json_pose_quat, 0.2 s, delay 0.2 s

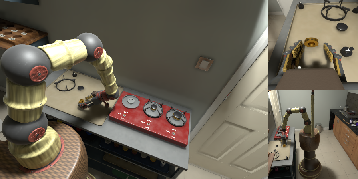R 482 65 42, 1 77 -64, 100 -1 0, 73. Base. Camera -166 -377 912, 72 11 -68, 28 -95 14
{"arm": {"position": [0.482, 0.065, 0.042], "rotation": [0.297, -0.643, -0.639, -0.301], "gripper": 0.073}, "base": [0.000, 0.000, 0.000]}

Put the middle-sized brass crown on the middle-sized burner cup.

{"arm": {"position": [0.481, 0.067, 0.040], "rotation": [0.296, -0.643, -0.639, -0.300]}}
